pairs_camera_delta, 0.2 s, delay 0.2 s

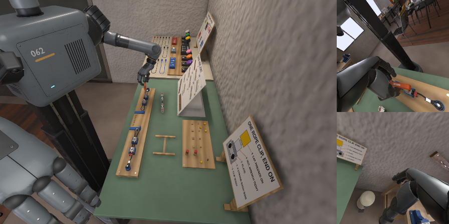R -167 117 255, -2 73 68, 88 33 -34, 96, tips 17 -13 122, 29 106 123, 6 107 125, -18 107 121. L -165 -210 1152, -1 73 68, 68 -50 54, 30, tips 17 -24 124, 26 -70 125, 6 -70 125, -13 -40 66. Base. Camera 794, 2 -73 -68

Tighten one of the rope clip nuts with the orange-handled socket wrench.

R: position x=-1 y=+0 z=+0 | L: position x=+0 y=+1 z=-1 rotation rx=+0.4 ry=-35.1 rz=-32.8 grip=+1 thumb thumb_x=+0 thumb_y=+0 thumb_z=+0 index index_x=+0 index_y=+0 index_z=+0 middle middle_x=+0 middle_y=+0 middle_z=+0 ring ring_x=+0 ring_y=+0 ring_z=+0 | base forward=+0 left=+0 turn_left=+0.0
